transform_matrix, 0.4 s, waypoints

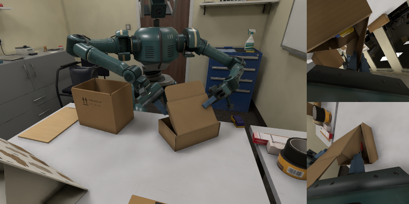R 518 -66 127, 27 58 -77, 19 -81 -55, 0. L 523 111 140, 45 -86 -26, 72 17 67, 9. Base. Camera 1132 -217 478, -89 15 -43, 18 98 -2
right matrix: 0.943 0.190 0.274 0.518 -0.005 -0.814 0.580 -0.066 0.333 -0.548 -0.767 0.127; gripper: 0.000
left matrix: 0.533 0.719 0.446 0.523 0.490 0.168 -0.856 0.111 -0.690 0.675 -0.263 0.140; gripper: 0.009
base: 0.000 0.000 0.000

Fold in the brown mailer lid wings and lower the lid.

right matrix: 0.936 0.188 0.298 0.513 -0.019 -0.818 0.575 -0.065 0.351 -0.544 -0.762 0.116
left matrix: 0.603 0.650 0.463 0.515 0.500 0.145 -0.854 0.106 -0.622 0.746 -0.238 0.131; gripper: 0.000
